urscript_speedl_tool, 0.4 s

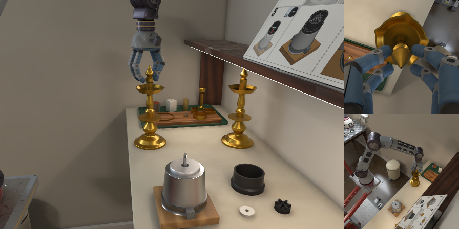R -82 187 917, 0 100 0, -85 0 -53, 30, tips 18 -23 146, 18 23 146, -18 22 146, -18 -22 147. Base. Camera 426, 1 33 94, 100 -2 0

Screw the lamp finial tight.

speedl(in_tool([0.000, 0.001, -0.001, 0.00, 0.00, -0.18]), a=5)
rq_move(194)
set_thumb([0.000, 0.000, 0.000])
set_index([0.000, 0.000, 0.000])
set_middle([0.000, 0.000, 0.000])
set_ring([0.000, 0.000, 0.000])
set_base([0.000, 0.000, 0.000])
